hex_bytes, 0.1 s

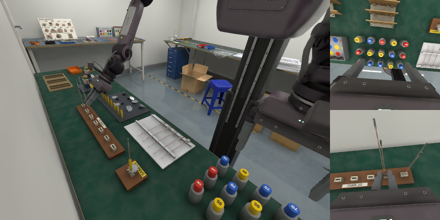R -335 366 602, -55 69 -47, -65 0 76, 14. L 207 214 168, 0 100 0, -65 0 76, 110. Base. Camera 430, 3 54 84, 100 -6 0

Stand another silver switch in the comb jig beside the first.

80880C801800800800EAD800800800800800800000800800800
